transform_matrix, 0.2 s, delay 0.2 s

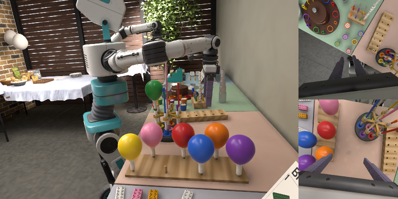R 414 -465 249, -5 4 -100, 53 85 1, 128. L 460 180 369, -1 0 -100, 10 -100 0, 35. Base. Camera -168 -1241 550, 34 90 -29, 92 -37 -8
right matrix: -0.846 0.531 -0.053 0.414 0.529 0.848 0.039 -0.465 0.066 0.005 -0.998 0.249; gripper: 0.128
left matrix: 0.995 0.095 -0.011 0.460 0.095 -0.995 0.000 0.180 -0.011 -0.001 -1.000 0.369; gripper: 0.035
base: 0.000 0.000 0.000

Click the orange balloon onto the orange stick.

right matrix: -0.843 0.531 -0.089 0.383 0.528 0.848 0.056 -0.548 0.105 0.000 -0.994 0.219
left matrix: 0.995 0.095 -0.011 0.460 0.095 -0.995 0.001 0.180 -0.011 -0.002 -1.000 0.369
